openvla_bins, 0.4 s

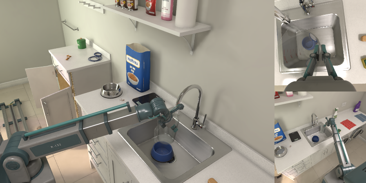R 198 199 1173, 44 55 71, 49 52 -70, 6. Camera 1887, 0 -86 -52

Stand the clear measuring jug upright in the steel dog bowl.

61 105 163 131 110 119 0
